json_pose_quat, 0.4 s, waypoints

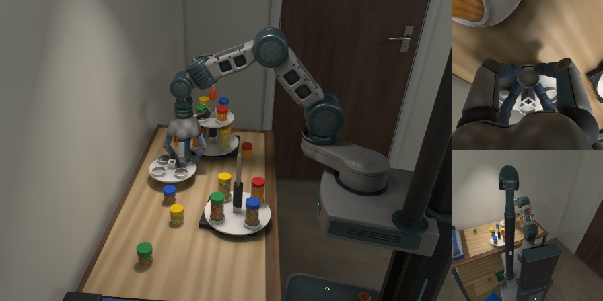R 630 -6 81, 0 1 -100, -18 98 1, 42, tips 0 -29 156, 31 0 157, 0 32 157, -30 0 157. Base. Camera 200 1084 806, 22 -83 -51, -96 -26 2
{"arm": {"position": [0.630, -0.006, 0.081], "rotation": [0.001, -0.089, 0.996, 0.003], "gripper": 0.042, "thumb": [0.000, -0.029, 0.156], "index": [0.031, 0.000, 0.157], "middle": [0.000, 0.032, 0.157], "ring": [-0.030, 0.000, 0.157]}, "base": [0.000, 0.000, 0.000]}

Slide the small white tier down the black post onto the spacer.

{"arm": {"position": [0.588, 0.010, 0.164], "rotation": [0.009, -0.059, 0.998, 0.008], "gripper": 0.027, "thumb": [0.000, -0.014, 0.150], "index": [0.004, 0.000, 0.144], "middle": [0.000, 0.004, 0.144], "ring": [-0.004, 0.000, 0.144]}}
